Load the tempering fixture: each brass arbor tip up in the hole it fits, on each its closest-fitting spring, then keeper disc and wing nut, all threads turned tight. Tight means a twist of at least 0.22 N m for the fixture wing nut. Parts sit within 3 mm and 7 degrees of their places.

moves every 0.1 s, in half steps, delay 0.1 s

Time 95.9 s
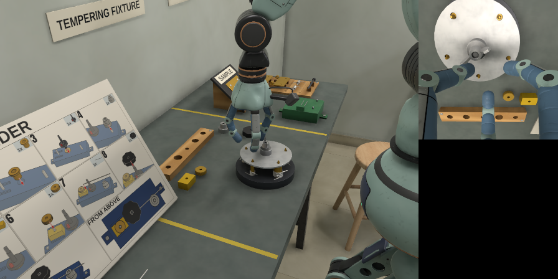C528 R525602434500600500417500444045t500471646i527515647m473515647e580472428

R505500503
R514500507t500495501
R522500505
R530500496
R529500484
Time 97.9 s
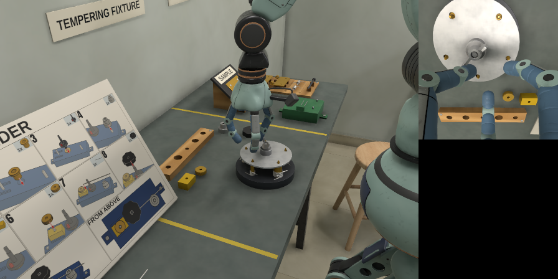C528 R526603434500600500417500444043t500475645i527515647m473515647e580473428

R533502492t500493502
R529502478t500493502
R517500469
R505500464
R492500467
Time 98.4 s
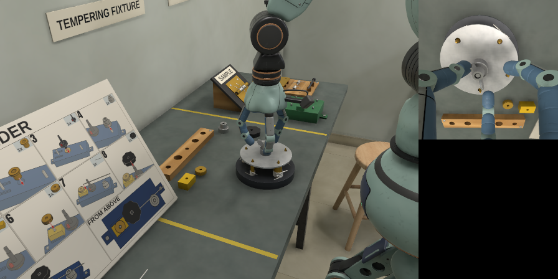C528 R533603430500600500417500444048t500466647i527515647m473515647e585471426

R480500472t500502500
R470500481t500503499
R463500493t500505499
R465502507t500506498
R470500520t500506498
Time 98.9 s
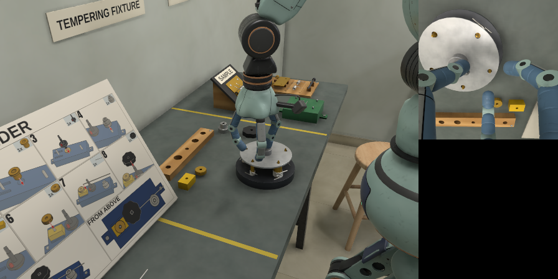C528 R526603425500600500417500444049t500465648i527515647m473515647e581472425

R481500530t500506498
R492500535
R505500534
R518502529t500499501
R528502522t500497501
